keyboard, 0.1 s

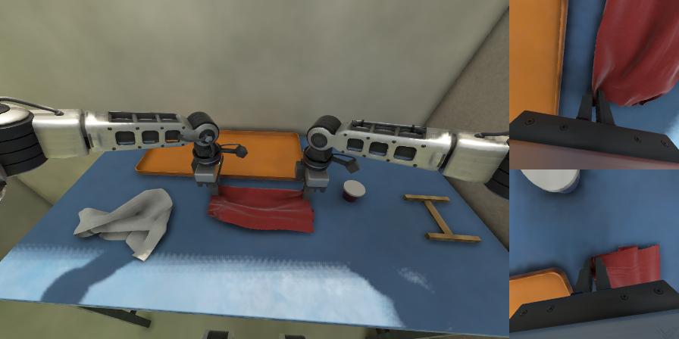R 151 447 346, 0 100 -1, -6 -1 -100, 8. L -115 446 361, 0 100 -1, -6 -1 -100, 8. Base. Camera 466, 0 71 70, 100 0 0

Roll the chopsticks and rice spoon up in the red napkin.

R> w1 x2 L> x1
